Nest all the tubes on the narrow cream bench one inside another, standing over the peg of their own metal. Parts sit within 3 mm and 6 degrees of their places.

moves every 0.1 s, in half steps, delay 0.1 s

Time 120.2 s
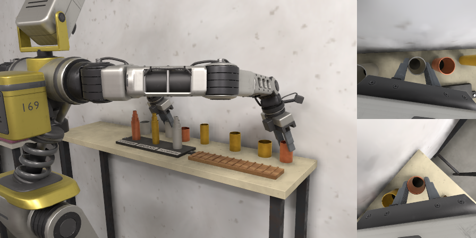C513 R585587503536593510528500404041e522524440 L487586590537589527559500419040e396528586

R500438500 L498440499
R499444502 L498446499
R499462502 L500464500
R500482500 L500484500
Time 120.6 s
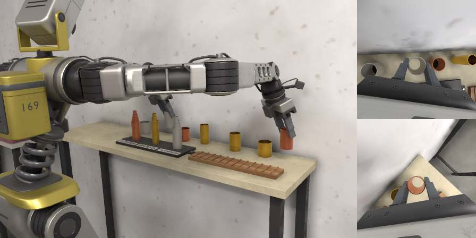C513 R584576503536593511528500404041e522521439 L487575590537589527559500419040e396523587

L500496500
hold
hold
L502488492
L503476479
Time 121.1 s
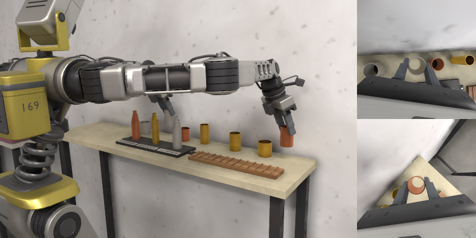C513 R585576503536593511528500404041e522521439 L487575590537589527559500419040e396522587

L507464454
L512458429
L516456413
L517456407
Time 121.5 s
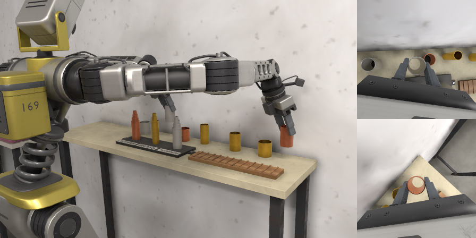C513 R585576503536593511528500404041e522521439 L489567579537589527559500419040e400517583

L517456404
L517458404
L516462406
L516466410
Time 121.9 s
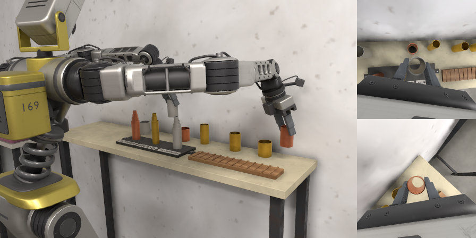C513 R585576503536593511528500404041e522521439 L492559560537589527559500419040e407512578

L513480427
L510496449
L505520475
L499536493
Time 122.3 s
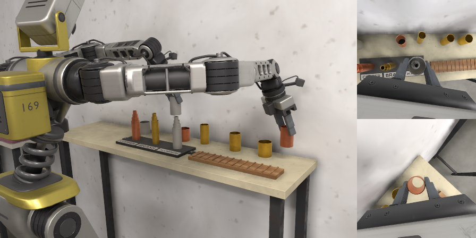C513 R585576503536593511528500404041e522521439 L495555544537589527559500419040e415510569

L498534499
L500520500
hold
hold
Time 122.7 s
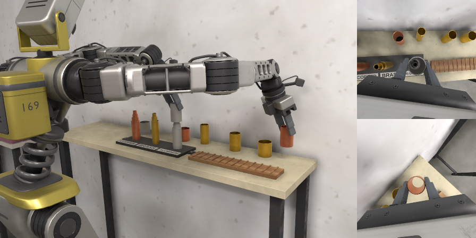C513 R585576503536593511528500404041e522521439 L495561543537589527559500419040e415512570

hold
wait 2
L500510500
L500520500
L498526499
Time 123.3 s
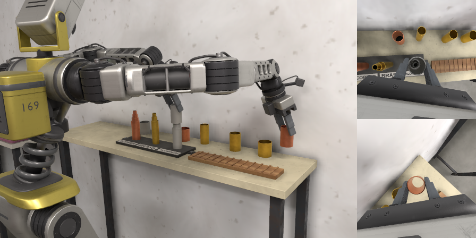C513 R585576503536593511528500404041e522521439 L495562544537589527559500419040e416512570

L498526499
L500528500
L500530500
L500532500
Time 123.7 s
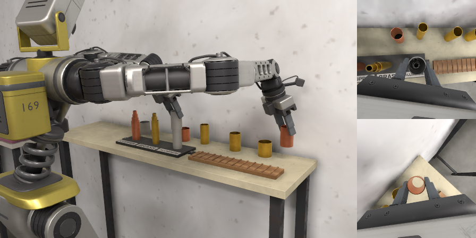C513 R585576503536593511528500404041e522521439 L495569544537589527559500419040e416516570

L498538499
L500548500
L500556500
L500554500
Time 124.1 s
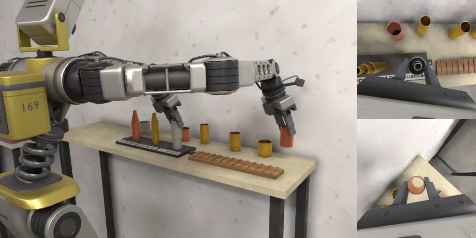C513 R585576503536593511528500404041e522521439 L495579544537589527559500419040e416521570

L498542499
L500528500
L499518502
hold
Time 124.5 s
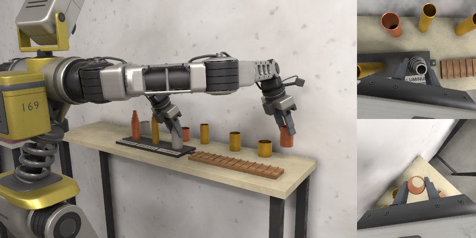C513 R585576503536593511528500404041e522521439 L495586544537589527559500419040e417525570

hold
L500502500500500500517
hold
hold
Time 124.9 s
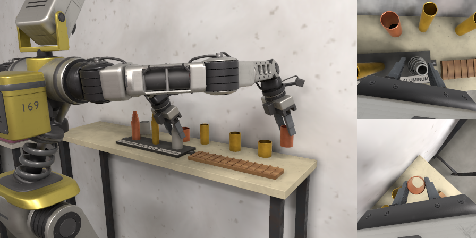C513 R585576503536593511528500404041e522521439 L495587544537589527559500419057e417525570

hold
R500496500
R499484502 L500496500
R494468503500498500500 L500492500
R477444512500494500500 L498480499
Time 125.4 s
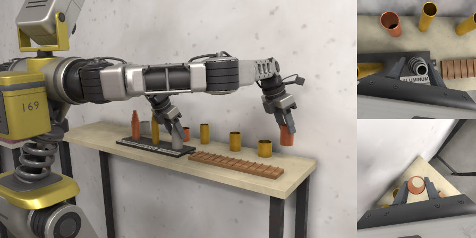C513 R584573503536593511529500404041e522521439 L495586544537589527559500419057e417525570

R460430523500492500500 L497466501500498500500
R438434534500492500500 L494442503499496502500
R421448543500490500500 L487420507495496504500
R411464549500490500500e501484507 L477406512494494506500
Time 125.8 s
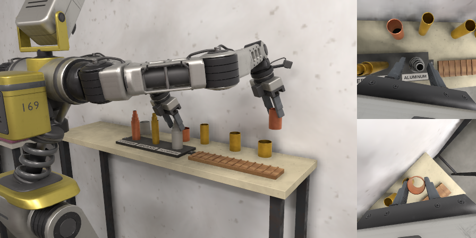C513 R572560510535593513535500406041e521517438 L494574544535590526561500420057e415518571

R408476554499492502500e501484514 L464404519494494506500
R406486553499492502500e502484522 L449414529494494506500
R405490552500492500500 L436428537494492506500
R405490552502492501500 L426442543494492506500
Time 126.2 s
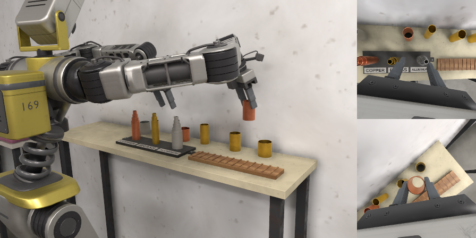C513 R552556522534593515541500409041e522514443 L483555550530592524564499424057e407509577

R406490553502492501500 L416454547494492506500
R405492555500492500500 L410470551494492506500
R404492554500492500500 L409480552496494507500
R405492552499492502500e496480562 L408490554496494507500
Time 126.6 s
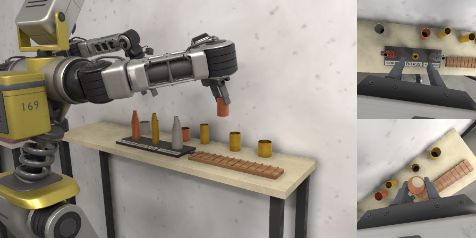C513 R531554533534593517546500411041e522512453 L465548561525594522568499427057e390506587

R407492551499492502500e493478562 L407498556494494506500
R406492553500492500500e489480569 L405504555494494506500
R404492554500492500500e484482574 L406508553497494505500
R405492552500492500500 L408508554497494505500
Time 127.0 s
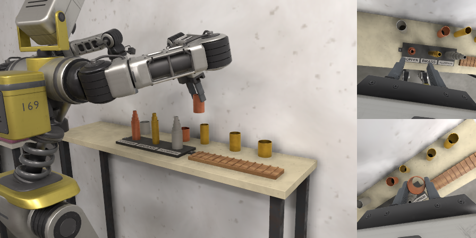C513 R511553545532593519551500414041e520507468 L445548573521596520572499430057e369508593

R406492553502492501500 L408508554495496504500
R406492553502492501500 L406508553495496504500
R405492552500492500500 L406508553496494507500
R406490553500492500500 L408506554496494507500
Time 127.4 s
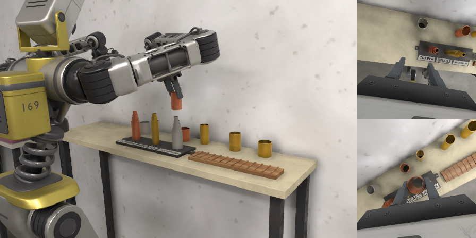C513 R490551556531593521556500417041e513504485 L424550584517597517574499433057e347513593

R406492553500492500500 L408508554495494504500
R405494552500492500500 L406510553495494504500
R405494552502492501500 L410512551497494505500
R406498553502492501500 L423514544497496505500
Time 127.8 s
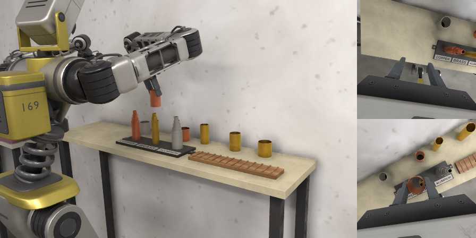C513 R472550567530593522560500420041e504503498 L407551595514598515576499436057e332516589

R410504551500492500500 L439518535498496503500
R421516543500492500500 L465518522
R440528533502492501500 L487514507499498502500
R470540517 L500506500
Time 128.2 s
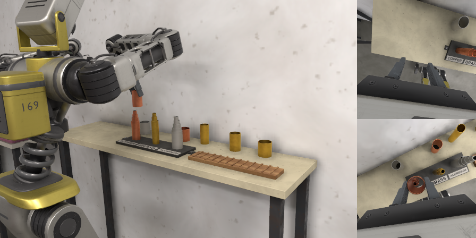C513 R453553578528593524565500424041e488504513 L396555601511598514578500437057e321520584

R491546504500498500500
R498536499
R500522500 L500500500
hold
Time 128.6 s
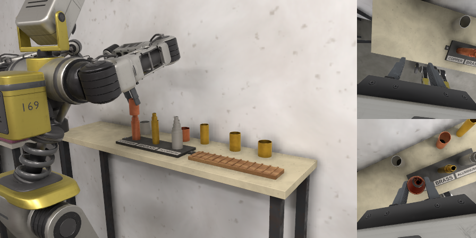C513 R452561578528593524566500425041e488507514 L396556601511598514578500438057e321520584

hold
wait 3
R501508498501500498500
R501520498
R501526498
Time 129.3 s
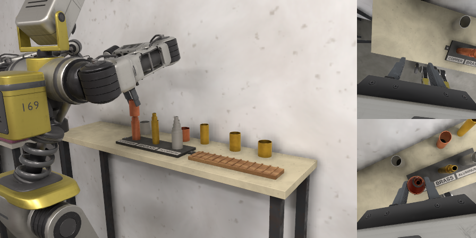C513 R452563578528593525566500425041e488509514 L396556601511598514578500438057e321520584

R500528500
R500528500
R498528499
R498530499
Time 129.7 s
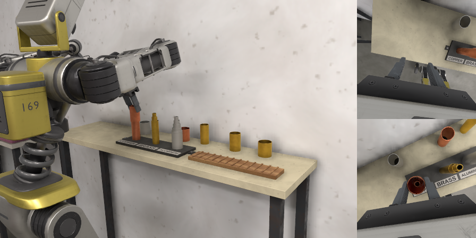C513 R452569578528593525566500425041e488512515 L396556601511598514578500438057e321520584

R500536500
R500548500
R500556500
R498554499
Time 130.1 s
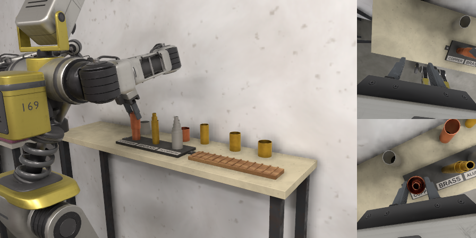C513 R452578578529593525566500425041e488517516 L396556601511598514578500438057e321520584

R501544498
R501528498
R500514500
R498506499
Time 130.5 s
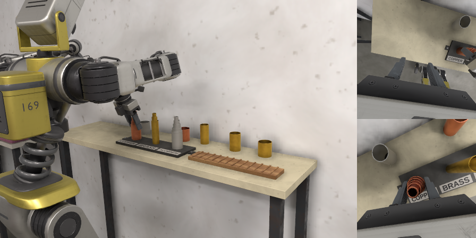C513 R452587578528593525566500425041e488520516 L396556601511598514578500438057e321520584

hold
hold
R500502500
R500502500500500500516
hold
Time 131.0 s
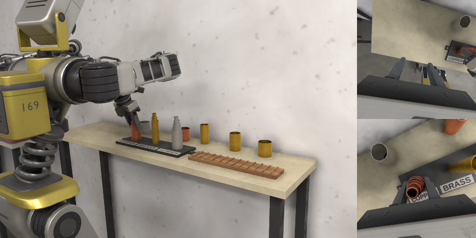C513 R452587578528593525566500425041e488521516 L396555601511598514578500438057e321520584

hold
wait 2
R500498500
R500492500 L502502501
R500480500 L508504502
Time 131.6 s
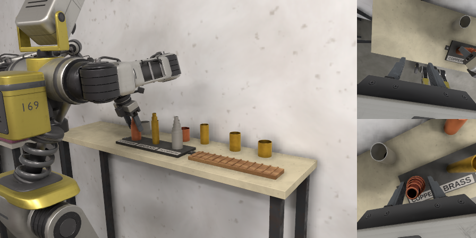C513 R452587578528593525566500425057e488521516 L396556601511598514578500438057e321520584

R502464501500498500500 L519508503
R507436499500494500500 L538514505501500498500
R515410497500490500500 L556520506504500497503
R532402492500488500500 L569526508e558496528
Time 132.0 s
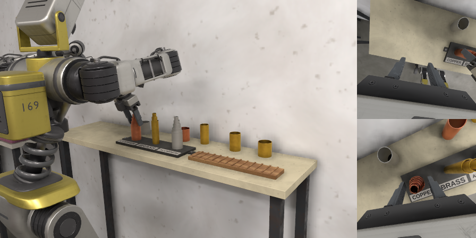C513 R453576578528593526568500427057e490513514 L402558602512598514578500438057e327520588

R551410490500486500500 L577528510504500497500
R577434485500484500500 L582528513505500496500
R596462480500484500500 L583530512504500497503
R604490478500486500500 L581530511504500497500
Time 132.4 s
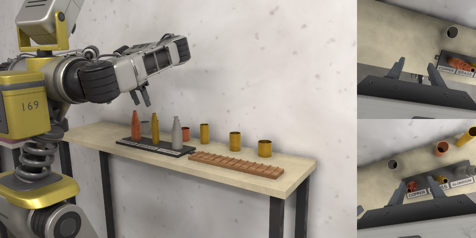C513 R463560576525592529575500433057e498507507 L416563604513598517578500438060e338520592

R607512477500488500500 L580528512505502496500
R607526477498490499500 L580530512
R606530479498490499500 L580530512504500497503
R604532478500490500500 L580530512505500496500
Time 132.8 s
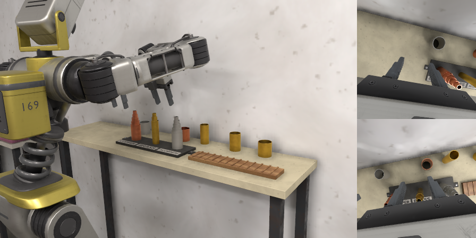C513 R489562570522593531581500442057e513511489 L436570607515597519578500437066e358523595

R604534478500490500500 L577530510505500496500
R604534478500490500500 L572532510505500496500
R599536477500490500500 L566534509
R583536482500492500500 L546532507502500497500
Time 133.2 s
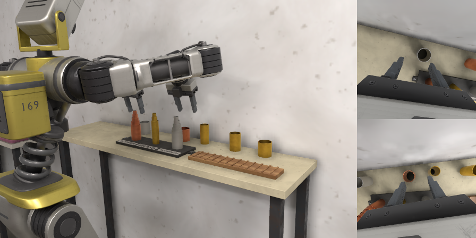C513 R511569565519593532585500448057e519517476 L452578609517596522578500437066e373526594

R560536487500494500500 L528526504502500497503
R531528494500496500500 L511518501
R510518499 L502510501
R500508500 L499504502
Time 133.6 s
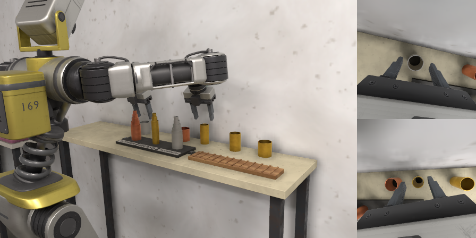C513 R522576563517593533588501452057e520520473 L458582610519596523578500437069e376528594

hold
L500500500
hold
R500500500
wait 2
R500510500
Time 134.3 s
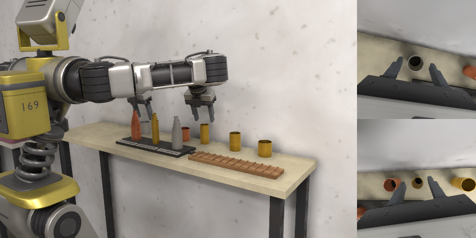C513 R522577563518593533588501452057e520520473 L458583610519596523578500437069e376529594

R500522500
R502536501
R502540501e499510502
R500534500
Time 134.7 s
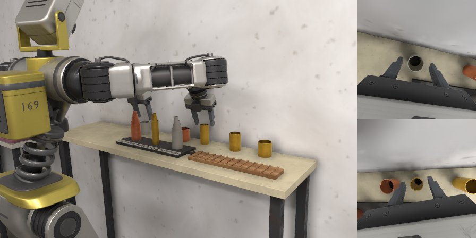C513 R522584563517593533588501452057e520523474 L458583610519596523578500437069e376529594

R500518500
R500508500
hold
hold
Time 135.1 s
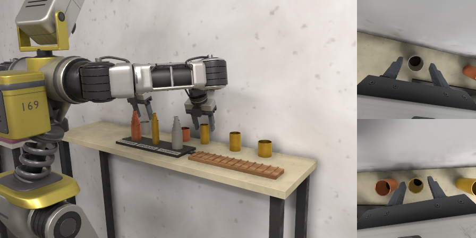C513 R522586563518593533588501452057e520523474 L458583610519596523578500437069e376529594

R498500499500500500460
R500500500500500500460
R500500500500500500460
R500500500500500500490
R499498502500500500490
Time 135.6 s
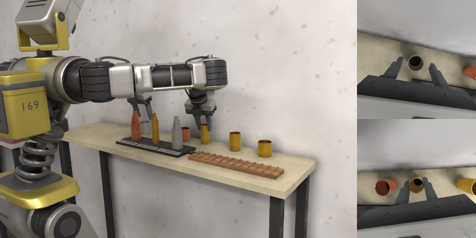C513 R522586563518593533588500452034e520524474 L458583610519596523578500437069e376529594

R500488500500500500490
R500474500
R500452500
R500438500
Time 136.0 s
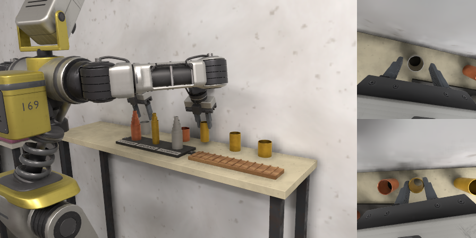C513 R522581563518593533588500452034e520521473 L458583610519596523578500437069e376529594

R500446500
R500464500
R500482500
hold
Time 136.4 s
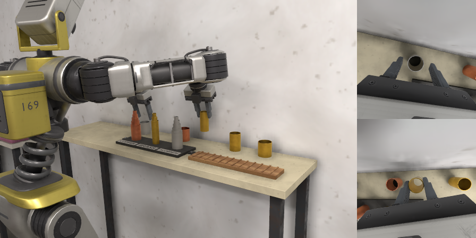C513 R522572563518593533588500452034e520518473 L458583610519596523578500437069e376529594

hold
hold
R494490499
R482480499
R457466499
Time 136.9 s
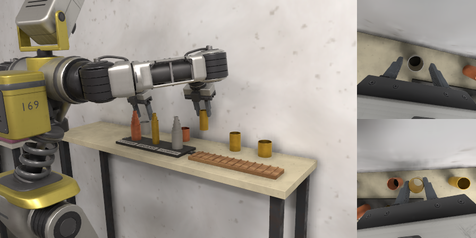C513 R520571563518593533588500452034e520517473 L458583610519596523578500437069e376529594

R435460498
R420458497
R411458496
R408458497
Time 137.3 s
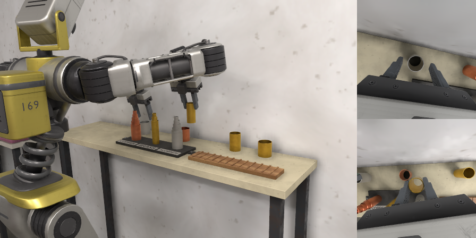C513 R504562562518593533588500452034e519512476 L458583610519596523578500437069e376529594

R408460497e482464529
R408462497e478466536
R408464497e477472537
R417470497e474474538
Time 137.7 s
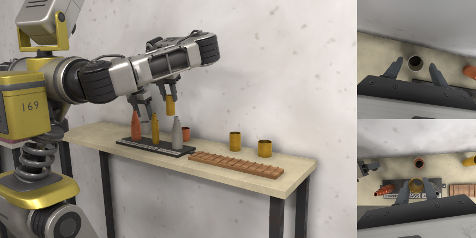C513 R484553562518593533588500452034e514505483 L458583610519596523578500437069e376529594

R430482498
R455500498
R478514499
R494520499
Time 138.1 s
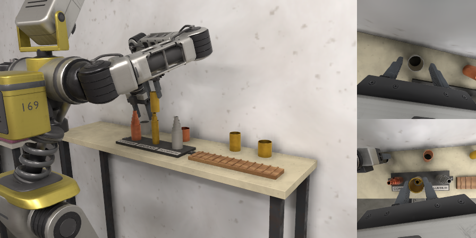C513 R473553561518593533587500452034e511503488 L458583610519596523578500437069e376529594

R500514500
R500506500
R500502500
hold
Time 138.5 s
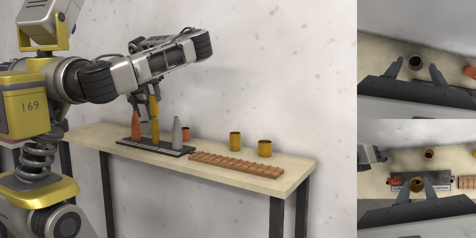C513 R473555561518593533588500452034e511504489 L458583610519596523578500437069e376529594

hold
hold
R498510499 L500508500
R498520499 L500518500
R498528499 L499530497
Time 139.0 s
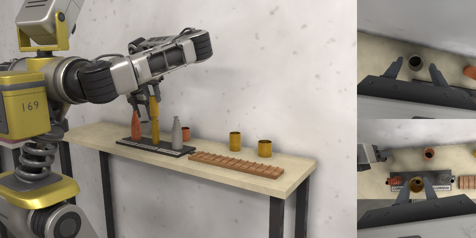C513 R473557561518593533588501452034e511505489 L458585610519596523578500437069e376529594

R500530500 L499534497
R500532500 L500528500
R500532500 L502516501500500500460
R500538500 L500508500500500500460
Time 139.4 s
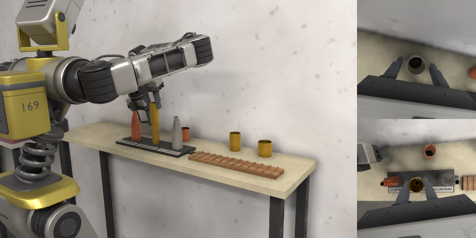C513 R473564561518593533588500452034e512509490 L458590610519596523578500437066e376532593

R500546500 L498502499500500500460
R500556500 L498500499500500500490
R500564500 L500500500500500500490
R498560499 L500500500502500501490
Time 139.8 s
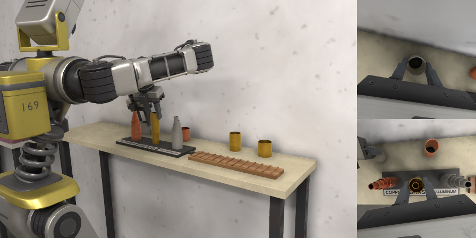C513 R473576561518593533588500452034e512515491 L458590610519596523578499437046e376532593

R498550499 L500498500
R500534500 L500488500
R500520500 L500474500
R500508500 L500454500
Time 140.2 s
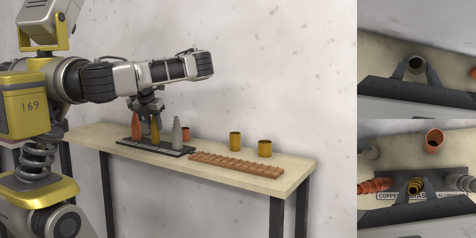C513 R473584561518593533588500452034e512519492 L458588610518596523578500437046e376531594

L500440500
L502446501
L500466500
L500484500
